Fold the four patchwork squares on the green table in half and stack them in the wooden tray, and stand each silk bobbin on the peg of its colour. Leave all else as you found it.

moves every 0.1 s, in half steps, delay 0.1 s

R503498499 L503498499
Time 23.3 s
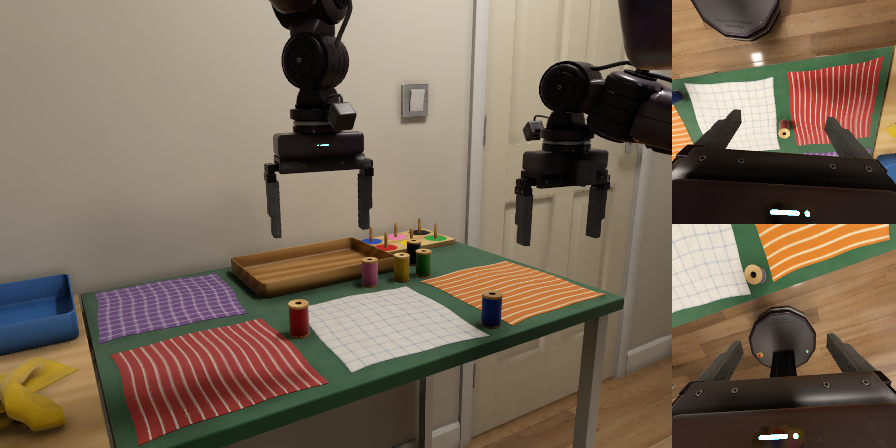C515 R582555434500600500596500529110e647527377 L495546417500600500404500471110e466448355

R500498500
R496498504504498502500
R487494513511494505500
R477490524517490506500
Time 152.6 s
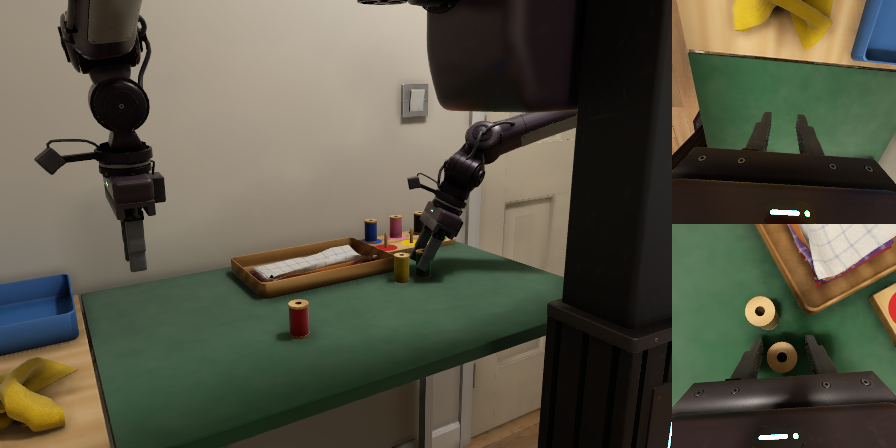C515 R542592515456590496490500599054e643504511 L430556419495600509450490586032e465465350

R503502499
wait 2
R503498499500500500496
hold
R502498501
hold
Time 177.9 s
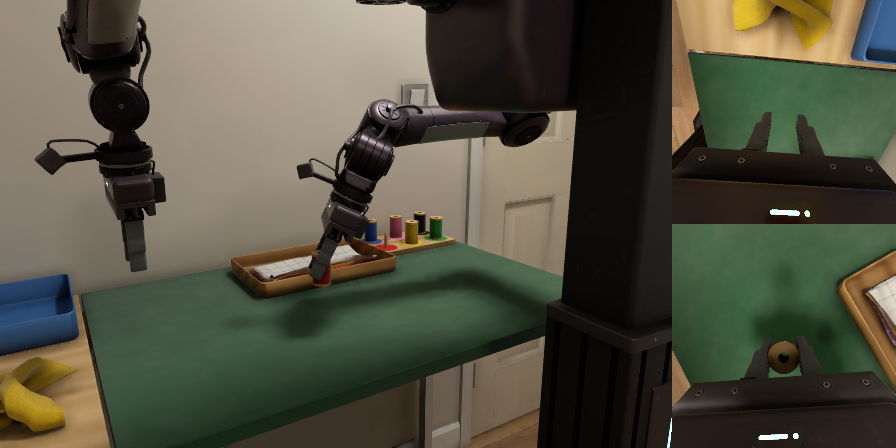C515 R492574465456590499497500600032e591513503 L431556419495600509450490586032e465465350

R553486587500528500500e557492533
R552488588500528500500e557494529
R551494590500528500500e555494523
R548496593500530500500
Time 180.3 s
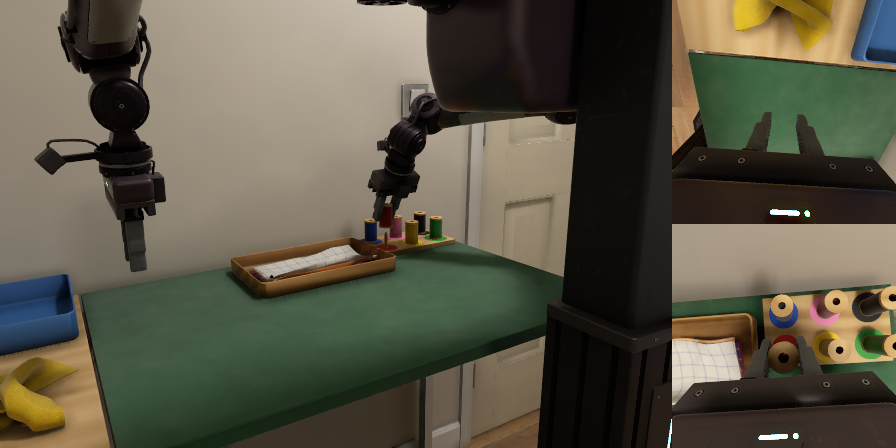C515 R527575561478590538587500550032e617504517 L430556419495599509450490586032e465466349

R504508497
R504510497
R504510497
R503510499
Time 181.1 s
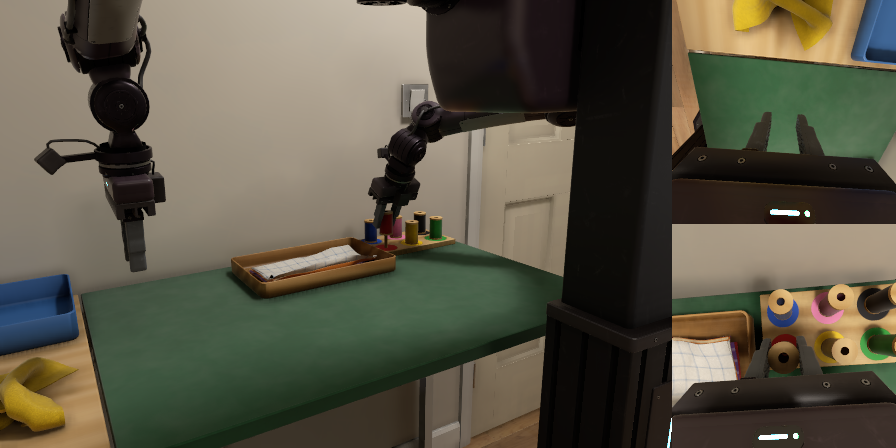C515 R527580561478590537587500550032e617506516 L430556419495600509450490586032e465466349

R503508499
R503508499
R503510499
R501510498
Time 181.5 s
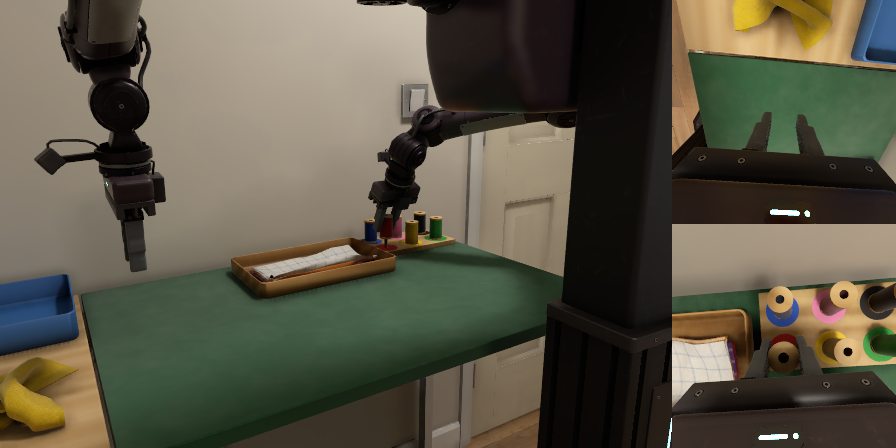C515 R527582561478590537586500550032e617506516 L430556419495599509450490586032e465466349

R501510498
R504510497
R505510498
R504510500
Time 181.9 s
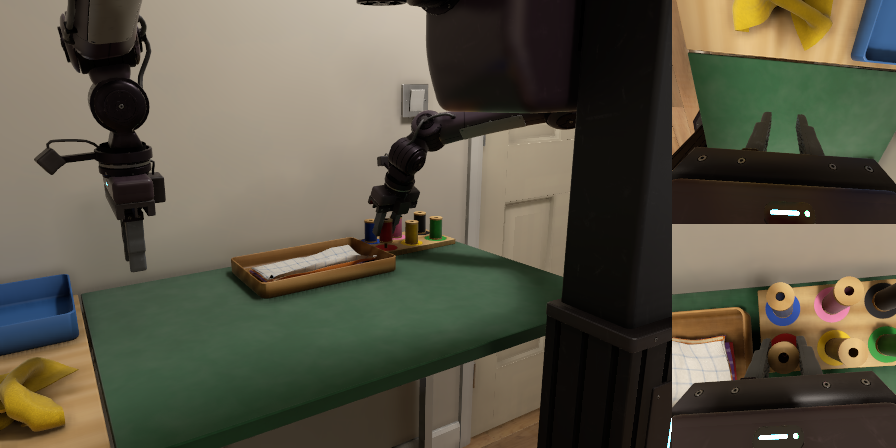C515 R527585561478590537586500550032e617507515 L430556419495600509450490586032e465466349

R503510499
R503510499
R503508499
R501508498
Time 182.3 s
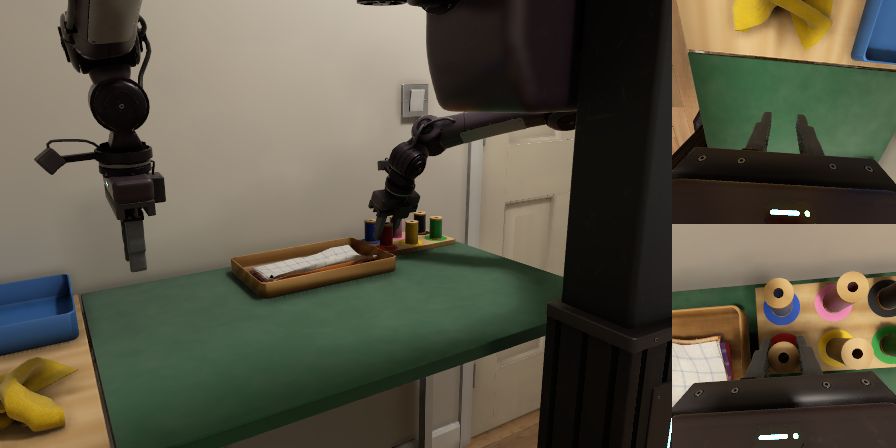C515 R527588561478590537587500550032e616507515 L430556419495600509450490586032e465466349

R501508498
hold
hold
hold
R503502499500500500528
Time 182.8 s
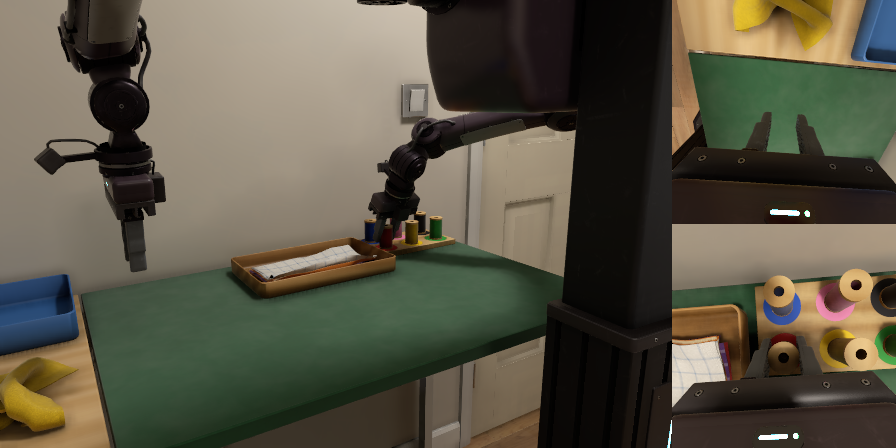C515 R527588561478590538586500550032e616508515 L430556419495599509450490586032e465466349

hold
hold
hold
hold
R503496499
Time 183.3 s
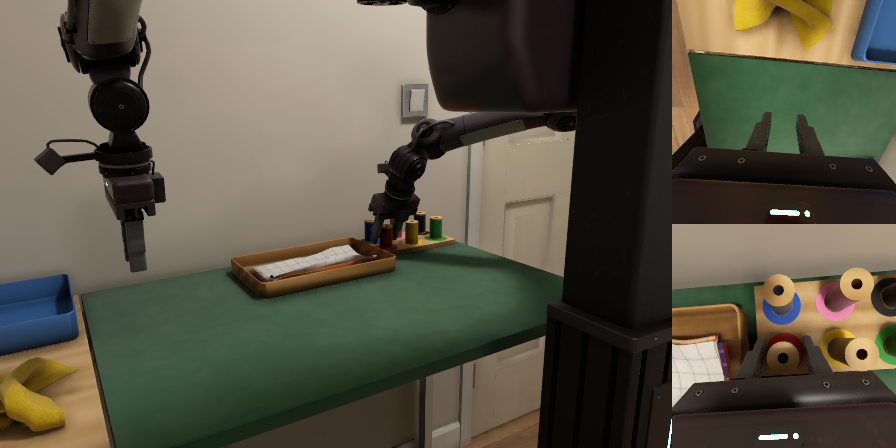C515 R527589561478590538586500550060e616508515 L430556419495600509450490586032e465466349

hold
hold
hold
hold
R504488497
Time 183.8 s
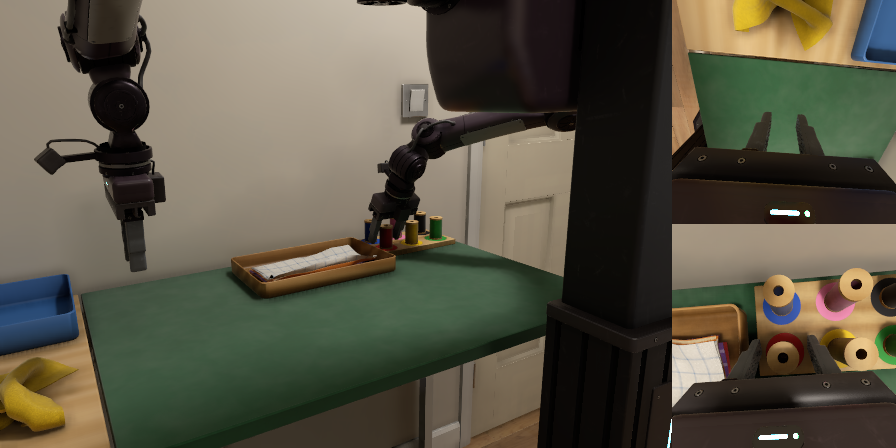C515 R527589561478590538586500550060e616508515 L430556419495599509450490586032e465466349

R506468492
R512448486e513488509
R515432479
R521432463
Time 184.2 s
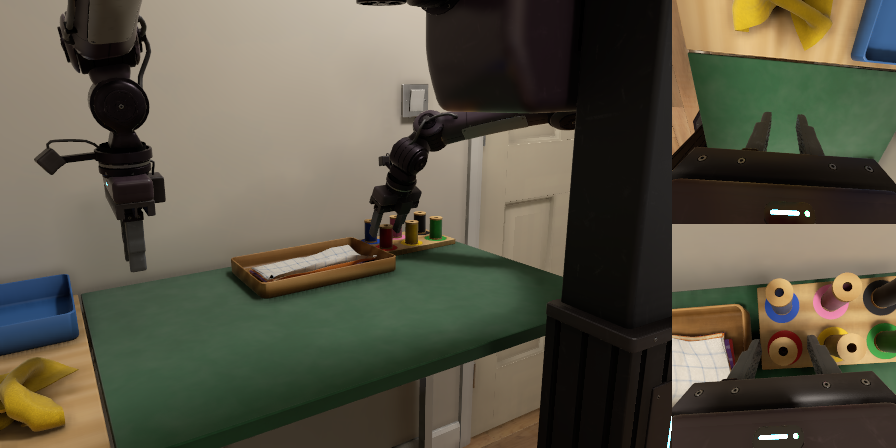C515 R528580559478590538586500550060e620506516 L430556419495600509450490586032e465466349

R527446446
R532460436
R533468429
R533476425e520510487
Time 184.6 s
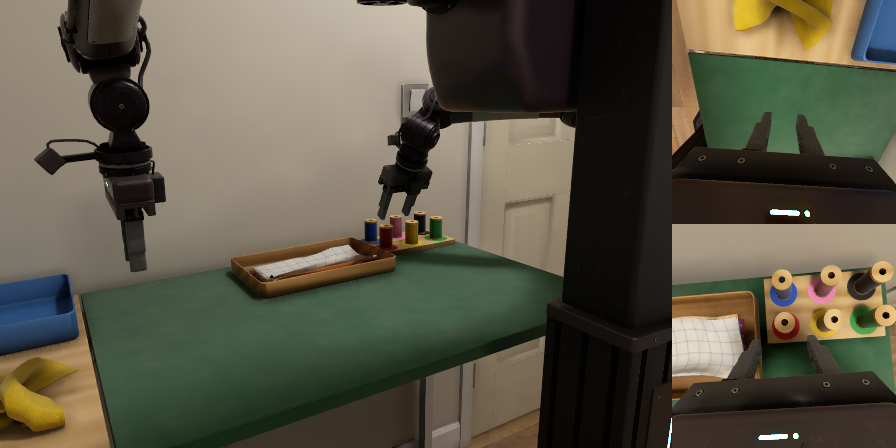C515 R534569547478590538586500550060e627507514 L430556419495599509450490586032e465466349

R532482422498502499500e514510489
R530488421e508512488
R530492421e507512490
R531492419e502498501
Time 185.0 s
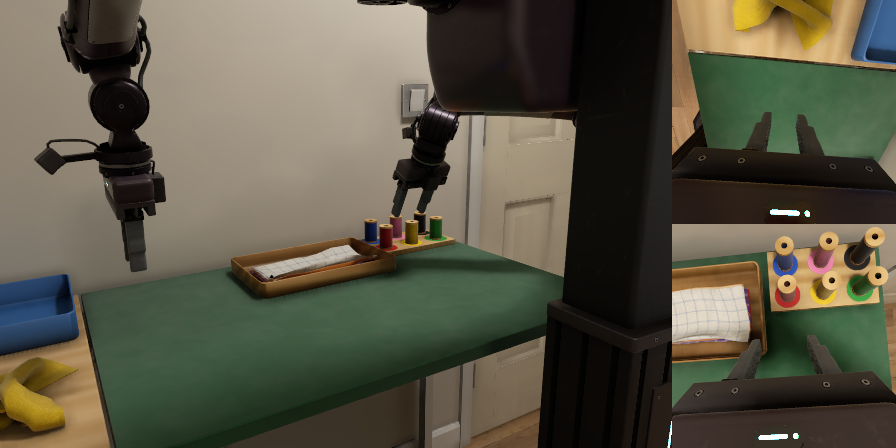C515 R540566530478590538587500550060e631509512 L430556419495600509450490586032e465466349

R529494419e491466527
R524498429e480444544
R521500448e476446539
R515500470e480464526
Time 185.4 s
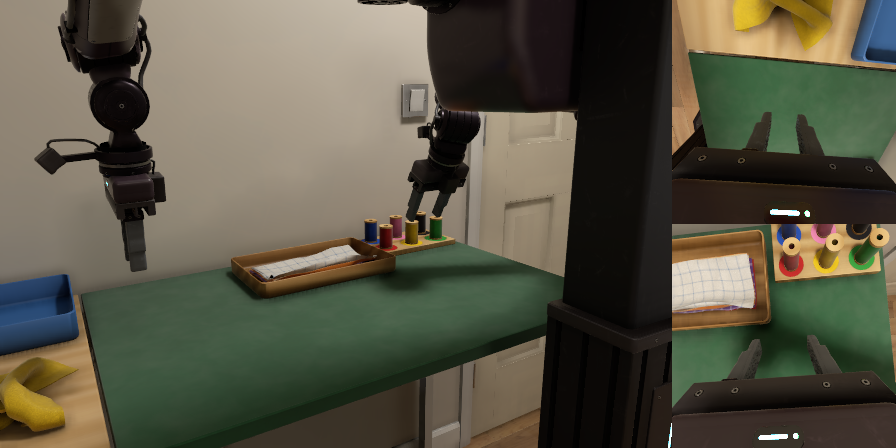C515 R546565514478590538587500550060e628500518 L430556419495599509450490586032e465466350

R507500486e487484512
hold
hold
hold
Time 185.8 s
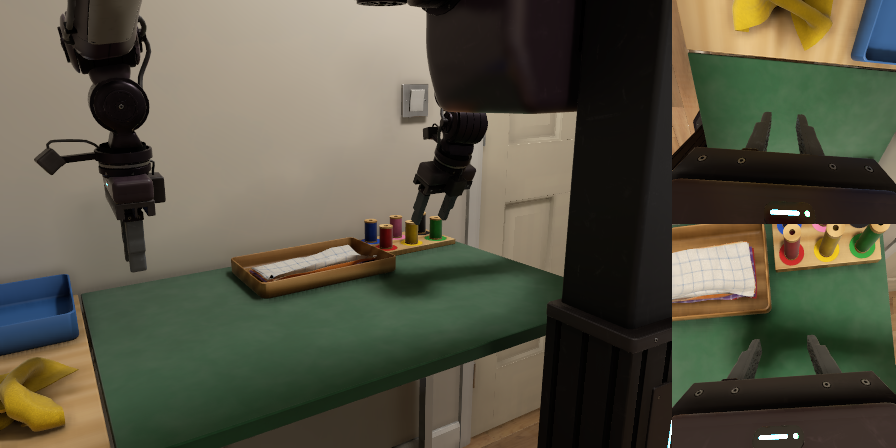C515 R547565512478590538587500550060e627498520 L430556419495600509450490586032e465466349

hold
hold
hold
hold
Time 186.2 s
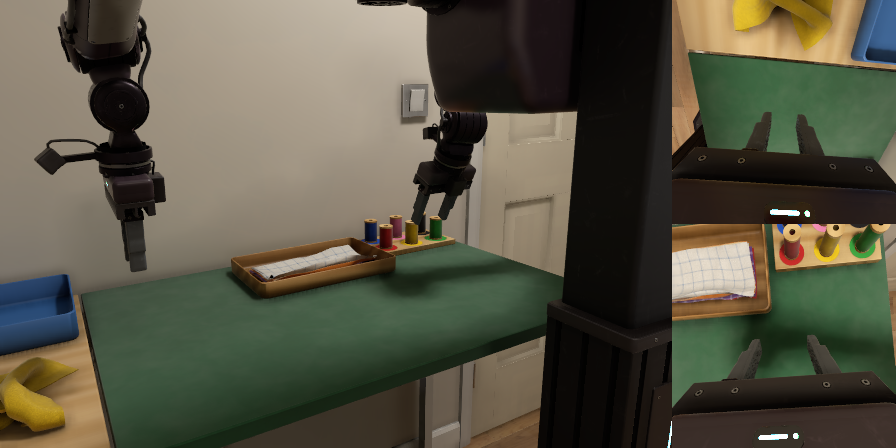C515 R547565512478590538587500550060e627498520 L430556419495599509450490586032e465466349

hold
hold
hold
hold
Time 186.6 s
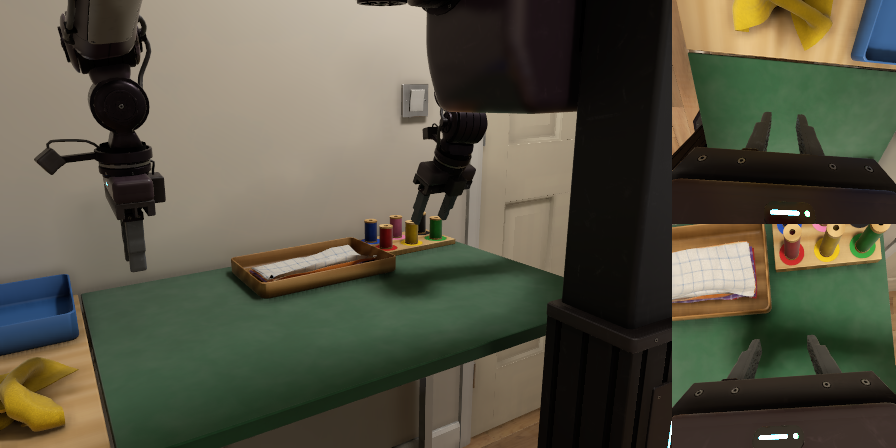C515 R547565512478590538587500550060e627498520 L430556419495599509450490586032e465466349

done
